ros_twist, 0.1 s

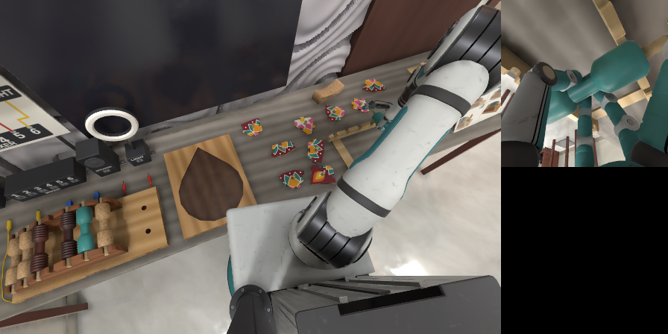R 448 -453 97, 2 -11 -99, 19 -97 11, 20, tips 0 -19 145, 112 -37 129, 10 15 152, -10 15 152, -113 -37 129. Base. Camera 3 174 844, 43 -7 -90, -16 -99 0

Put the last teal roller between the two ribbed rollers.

twist: {linear: {x: -0.017, y: 0.234, z: 0.009}, angular: {x: -0.05, y: 0.02, z: 0.00}}
gripper: {position: 0.005}
thumb: {thumb_x: 0.000, thumb_y: 0.000, thumb_z: 0.000}
index: {index_x: 0.000, index_y: 0.000, index_z: 0.000}
middle: {middle_x: 0.000, middle_y: 0.000, middle_z: 0.000}
ring: {ring_x: 0.000, ring_y: 0.000, ring_z: 0.000}
little: {little_x: 0.000, little_y: 0.000, little_z: 0.000}
cmd_vel: {linear: {x: 0.000, y: 0.000}, angular: {z: 0.00}}
